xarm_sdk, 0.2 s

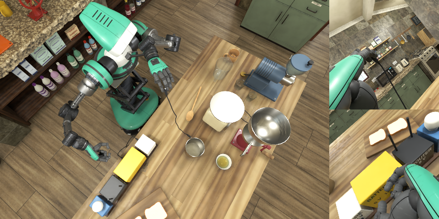R 421 -505 1108, 44 72 -53, 67 -66 -34, 10, tips 17 29 106, 17 65 108, 7 44 74, -10 40 66, -21 39 59. L 511 -150 1418, 63 -37 -69, -58 37 -73, 96, tips 15 36 106, 22 -130 107, 3 -130 108, -13 -131 104, -31 -125 83. Base. Camera 772 -479 2203, -22 30 -93, 80 60 1
right.set_servo_cartesian([420.8, -504.7, 1108.0, -147.4, -50.9, 19.2])
right.set_gripper_position(92)
right.move_thumb(17.4, 28.9, 106.2)
right.move_index(17.5, 65.0, 108.0)
right.move_middle(6.6, 43.7, 73.8)
right.move_ring(-9.7, 40.1, 66.0)
right.move_little(-21.5, 39.1, 59.4)
left.set_servo_cartesian([511.2, -149.8, 1418.4, -133.5, 1.0, -121.3])
left.set_gripper_position(850)
left.move_thumb(14.9, 36.4, 106.3)
left.move_index(22.0, -129.6, 107.2)
left.move_middle(2.6, -130.3, 108.3)
left.move_ring(-12.8, -130.6, 104.3)
left.move_little(-31.0, -125.2, 83.2)
base.move(0.0, 0.0, 0.0)

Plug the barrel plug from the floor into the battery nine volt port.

right.set_servo_cartesian([420.7, -504.6, 1108.1, -147.4, -50.9, 19.2])
left.set_servo_cartesian([476.6, -166.7, 1401.9, -138.9, 0.6, -124.4])
left.move_thumb(15.4, 36.9, 106.6)
left.move_index(0.0, -124.9, 105.7)
left.move_middle(25.6, -128.5, 106.6)
left.move_ring(-12.8, -130.2, 104.3)
left.move_little(-31.0, -125.4, 83.9)
base.move(0.1, 0.2, 0.0)
